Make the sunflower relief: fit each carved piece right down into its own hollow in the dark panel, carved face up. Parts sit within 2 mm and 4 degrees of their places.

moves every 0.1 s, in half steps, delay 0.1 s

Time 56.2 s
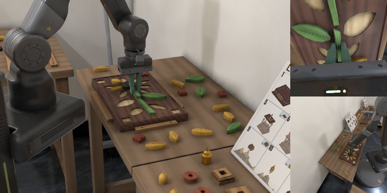C526 R492662592500600500404500471012e459517590

R498510499
R498508499
hold
hold
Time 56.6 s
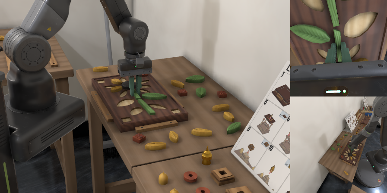C526 R492664592501600500404501471012e460518591

R498500499500500500514
R498500499500500500507
hold
R498498499
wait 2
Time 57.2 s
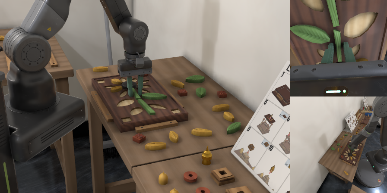C526 R492664592500600500404500471019e460518591

R499494502
R499488502
R498476499
R501464494
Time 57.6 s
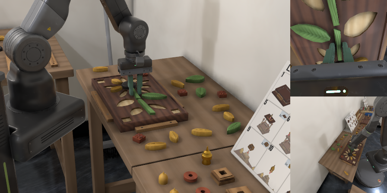C526 R492662592500600500404500471019e458516589

R515450467
R528444435500500500523
R540458410
R548480396
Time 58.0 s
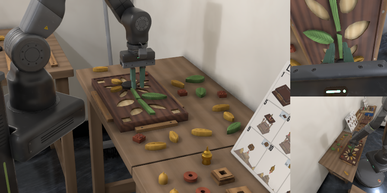C526 R497651582501600501404501471019e453511578

R551494388
R552498387
R552500387
R552502387
